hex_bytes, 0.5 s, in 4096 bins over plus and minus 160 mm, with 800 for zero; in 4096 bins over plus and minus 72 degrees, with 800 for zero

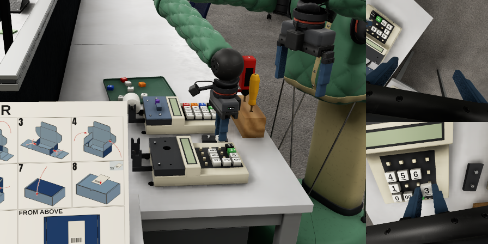R 139 620 1240, 0 100 1, -26 -1 96, 21. L 268 358 985, 0 100 0, 55 0 -84, 110. Base. Camera 711, 2 43 90, 100 -5 0

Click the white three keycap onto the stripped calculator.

7F472989D8017FB8A0FFF8007F87FD800800800000800800800
